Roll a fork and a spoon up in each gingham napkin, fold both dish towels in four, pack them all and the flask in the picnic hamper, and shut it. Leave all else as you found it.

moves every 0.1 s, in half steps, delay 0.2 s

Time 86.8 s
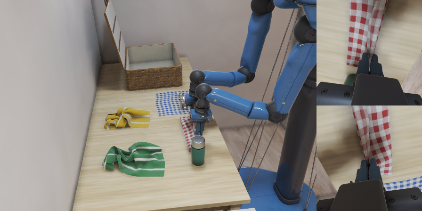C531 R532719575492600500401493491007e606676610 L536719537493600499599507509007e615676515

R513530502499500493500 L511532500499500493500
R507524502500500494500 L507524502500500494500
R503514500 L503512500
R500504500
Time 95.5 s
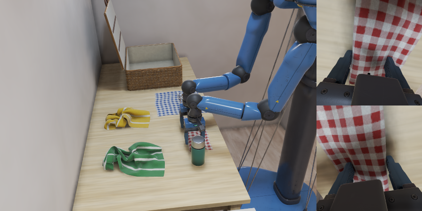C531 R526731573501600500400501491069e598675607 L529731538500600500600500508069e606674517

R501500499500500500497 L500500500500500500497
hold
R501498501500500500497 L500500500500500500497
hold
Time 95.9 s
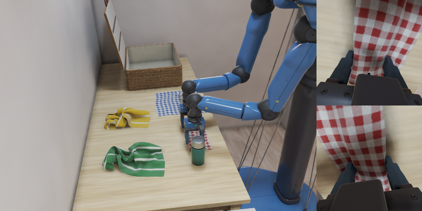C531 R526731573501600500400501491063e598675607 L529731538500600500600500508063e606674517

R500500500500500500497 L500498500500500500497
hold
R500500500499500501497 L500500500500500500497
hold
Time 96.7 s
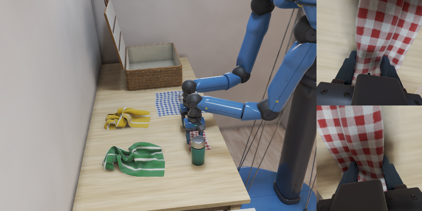C531 R526731573500600499400500491052e599675608 L529731538500600500600500508051e606674517

R503498500500500500497 L501500499500500500497
hold
R500500500500500500497 L501498501500500500497
hold
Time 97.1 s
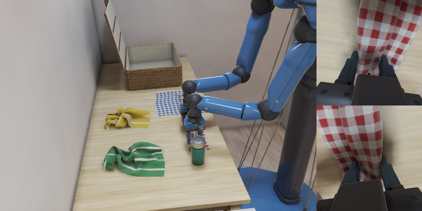C531 R526731573500600500400500491046e599675608 L529731538500600500600500508046e606674517

R500500500500500500497 L500500500500500500497
hold
R500500500500500500497 L500500500500500500497
hold
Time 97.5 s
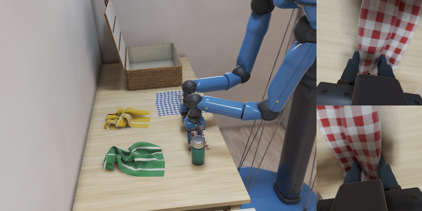C531 R526731573500600500400500491040e599675608 L529731538500600500600500508040e606674517

R500500500500500500497 L500500500500500500497
hold
R500500500500500500497 L500498500500500500497
hold
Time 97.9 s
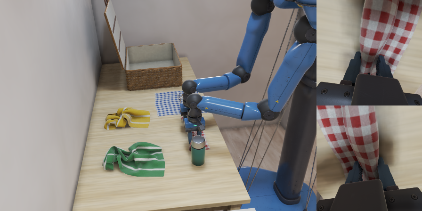C531 R526731573500600500400500492035e599675608 L529731538500600500600500508034e606674517

R500500500500500500497 L500500500500500500497
hold
L500500500500500500497
hold
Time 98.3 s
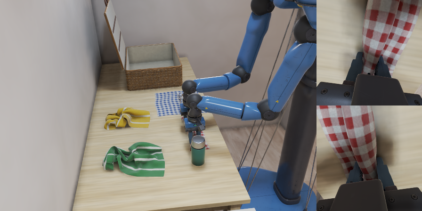C531 R526731573500600500400500492031e599675608 L529731538500600500600500508028e606674517

L500500500500500500497
hold
L500500500500500500497
hold
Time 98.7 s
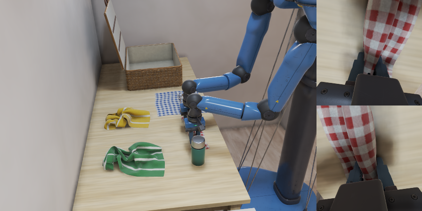C531 R526731573500600500400500492031e599675608 L529731538500600500600500508023e606674517

L500500500500500500497
hold
hold
hold
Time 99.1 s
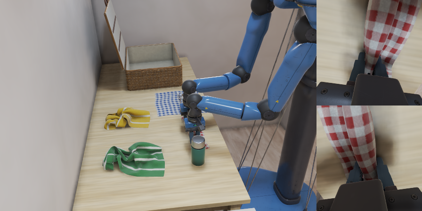C531 R526731573500600500400500492031e599675608 L529730538500600500600500508020e606674517

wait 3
R500484500500500503500 L497486500500500506500
R497468500500500508500 L497470500498498510500
R497460500499498514500 L497460500499498514497
R497456500498498518500 L497458500499500517500
R497456500498500521497 L497458500498500521500
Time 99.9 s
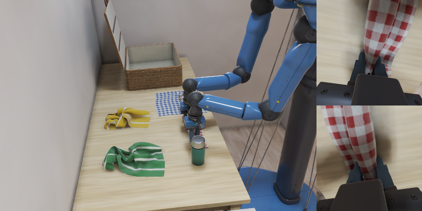C531 R526727573497600500400497492031e600675608 L529727538496600499600504509018e608675517

R497464500499500520500 L497464500498500521500
R497472500499500520500 L497470500498500521500
R497476500498500521497 L499476499499500520497
R500486500498500515500 L499486499499500514500
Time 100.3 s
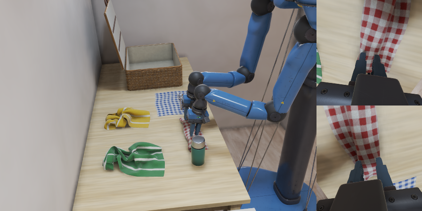C531 R525718573480598498402480491028e607677611 L528718538480598498597521509016e615676515

R501494499500500506497 L500496500500500506497
R500500500
R499500501500500500497 L500502500500500500497
hold
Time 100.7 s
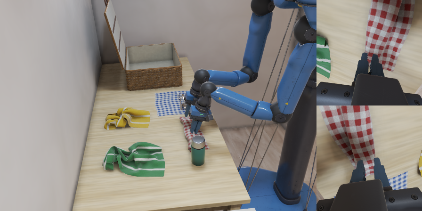C531 R525715573472596497404472492022e610677612 L528715538471596498595529509009e618677514

R500500500500500500497 L500500500500500500497
hold
R500498500500500500497
hold
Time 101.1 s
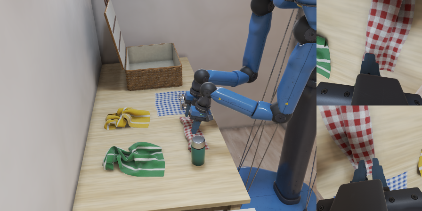C531 R525715573472596497404472492016e610677612 L528715538471596498595529509000e618677514

R500500500500500500497
hold
R501500501500500500497
hold
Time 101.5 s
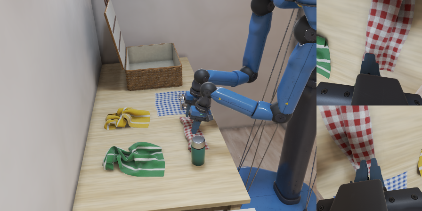C531 R525715573472596497404472492009e610677612 L528715538471596498595529509000e618677514

R500498503500500500532 L501500501500500500540
R499498514500500497500 L500500508500500497540
R500496530500500492500 L498500518500500492540
R501494545502500487500 L495500527501500486540
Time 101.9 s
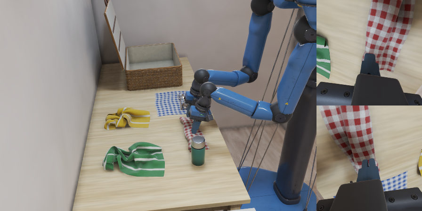C531 R525715574472596497404472492002e610677612 L528715538471596498595529509000e618677514

R502494555502500485500 L494502532502500485540
R503496560502500485500 L494504532502500485540
R506498560502500485500 L496504531502500485536
R509498560501500486500 L496506531501500486500
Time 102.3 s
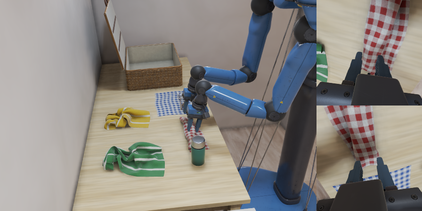C531 R525714583480598498402480491034e609677613 L527716543480598498598520509037e612676517

R510498558500500489500 L497508532502500487500
R510498558503500489500 L496512531502500487500
R513500559502500487500 L496516528500500489500
R515500557500502489500 L498522521500500489500
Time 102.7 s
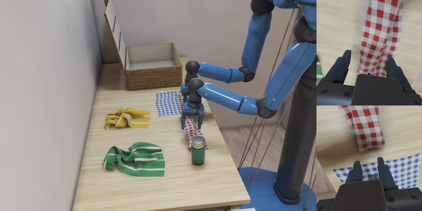C531 R527714596490600498401490491034e608677615 L526717550491600499599509509073e604673521

R516500556502502490500 L499526514502500490500
R518502552 L500532506
R517504545 L501536501
R516504535 L501536499
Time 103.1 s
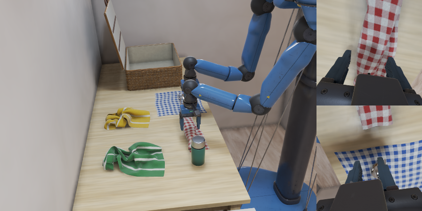C531 R530714609499600499400499492034e607677616 L525722555500600500600500509073e599671524

R512502525 L501530499
R505502512 L501516499
L500504500
R500500500
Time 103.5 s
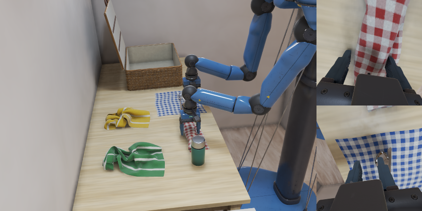C531 R533714617499600500400499492034e611677618 L525730555500600500600500509073e599671524

hold
L500498500500500500492
hold
L500500500
hold
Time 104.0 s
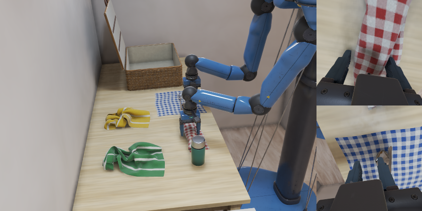C531 R533715617499600500400499492034e611677618 L525730555500600500600500509073e599671524

L500500500500500500492
hold
L500498500500500500492
hold
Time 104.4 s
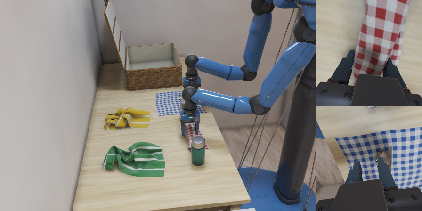C531 R533715617499600500400499492034e611677618 L525731555500600500600500509060e599671524

L500500500500500500492
hold
L501500501500500500492
hold
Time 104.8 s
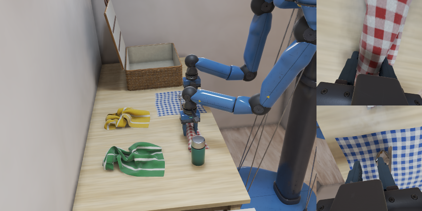C531 R533715617499600500400499492034e611677618 L525730555500600500600500509044e599671524

L501500499500500500492
hold
L500498500500500500492
hold
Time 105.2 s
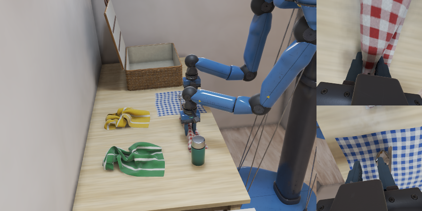C531 R533715617499600500400499492034e611677618 L525731555500600500600500509028e599671524

L500500500500500500492
hold
L500500500500500500494
hold
